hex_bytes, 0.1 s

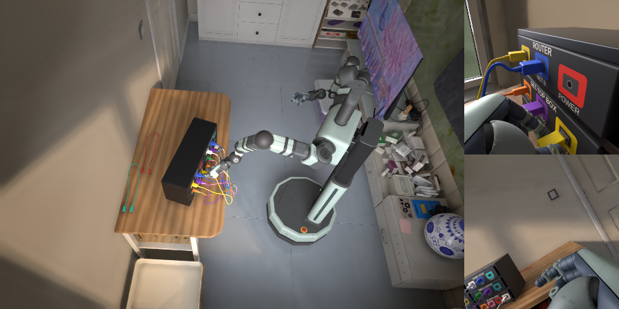R 484 1447 1366, -58 10 -81, -81 -10 57, 21, tips 13 16 104, 13 63 105, 5 37 62, -8 34 56. L -70 1543 889, -70 66 27, 38 2 92, 3, tips 15 -28 104, 13 -51 104, 6 -37 53, -9 -36 47. Base. Camera 1658, 5 83 55, 100 -5 0

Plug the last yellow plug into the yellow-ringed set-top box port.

800800800800800800BC4800800800800800800800800800800800800800800800800800800FFF7EA83581A7EC7CC81A800800800800800800800800800
